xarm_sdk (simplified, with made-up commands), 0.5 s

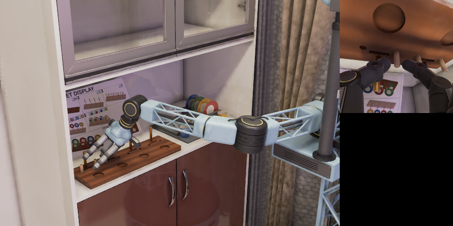R 601 790 65, 45 24 -86, -34 94 9, 21, tips 0 -23 176, 30 122 160, 0 21 178, -30 120 161. Camera -949 1700 970, 72 -58 -37, -63 -77 -1
arm.set_servo_cartesian([600.9, 789.7, 65.0, 174.3, 30.4, -162.9])
arm.set_gripper_position(115)
arm.move_thumb(0.0, -23.0, 175.6)
arm.move_index(30.3, 121.8, 159.7)
arm.move_middle(0.0, 20.9, 177.9)
arm.move_ring(-30.3, 120.4, 160.7)

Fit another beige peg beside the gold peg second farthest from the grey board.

arm.set_servo_cartesian([591.6, 738.8, 98.7, 174.9, 28.4, -163.7])
arm.set_gripper_position(116)
arm.move_thumb(0.0, -22.7, 175.4)
arm.move_index(30.3, 125.8, 156.1)
arm.move_middle(0.0, 20.8, 178.1)
arm.move_ring(-30.3, 124.6, 157.1)
